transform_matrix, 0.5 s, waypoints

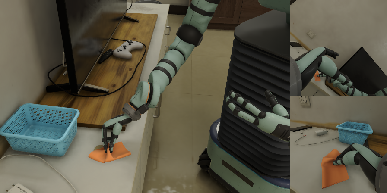R 633 -201 3, 47 47 -75, 72 -70 1, 0, tips 14 38 105, 13 48 107, 5 38 53. L 445 91 280, -32 -93 17, -94 29 -16, 81, tips 13 10 103, 18 -89 104, 3 -89 105. Camera 928 347 614, -51 -65 -56, -79 61 1
right matrix: 0.517 0.717 0.467 0.633 0.540 -0.697 0.472 -0.201 0.664 0.008 -0.748 0.003; gripper: 0.000; thumb: 0.014 0.038 0.105; index: 0.013 0.048 0.107; middle: 0.005 0.038 0.053
left matrix: -0.097 -0.942 -0.320 0.445 0.215 0.294 -0.931 0.091 0.972 -0.160 0.174 0.280; gripper: 0.081; thumb: 0.013 0.010 0.103; index: 0.018 -0.089 0.104; middle: 0.003 -0.089 0.105

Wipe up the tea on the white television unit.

right matrix: 0.517 0.718 0.466 0.664 0.541 -0.696 0.473 -0.240 0.664 0.008 -0.748 0.002; thumb: 0.016 0.059 0.096; index: 0.017 0.027 0.098; middle: 0.005 0.039 0.052
left matrix: -0.096 -0.942 -0.320 0.445 0.216 0.294 -0.931 0.091 0.972 -0.159 0.175 0.279
